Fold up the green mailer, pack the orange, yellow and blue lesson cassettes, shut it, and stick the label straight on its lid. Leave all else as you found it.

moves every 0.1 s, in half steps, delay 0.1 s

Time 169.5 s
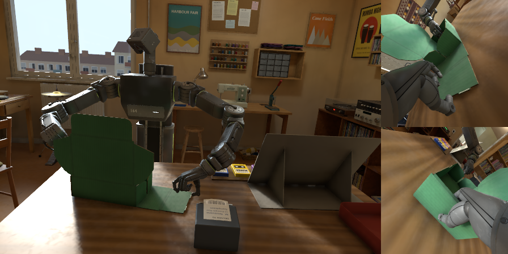C514 R405612480507600494599493491003t512533603i515549604m503548605r490548602l477547592e348565549 L501614459481597482598520504030t513490591i513431591m505463563r492466556l483467550e551557535

L493530497
L490524503
L488514504
L486506505
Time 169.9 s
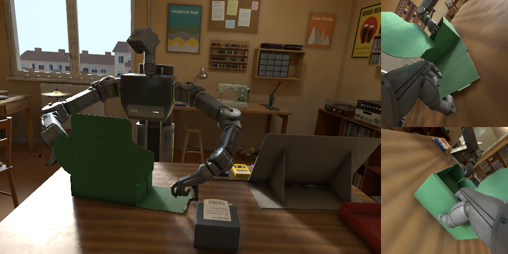C514 R405612480507600494599493491003t512533603i513549604m503548604r489547602l476547592e348565549 L499618459481597482598520503030t513490591i513431591m505463563r492466556l483467550e549559534

L488502504
L492500503500500503500
L497496502502500513500
L498492501506500525500
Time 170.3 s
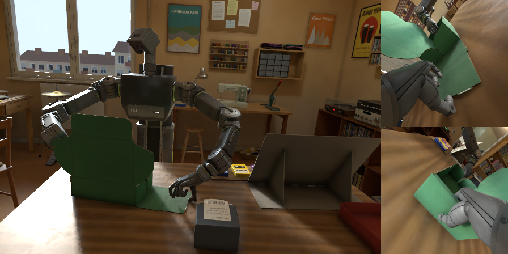C514 R405612480507600494599493491003t512533603i514549604m503548604r489547602l476547592e348565549 L498618459480596482598520503031t513491591i513431591m505463563r492466556l483467550e549559534

L500490500508500536500
L503490500509500540500
L503490500507500541500t501497499
Ri503483492l499499500 L501488502508500539500
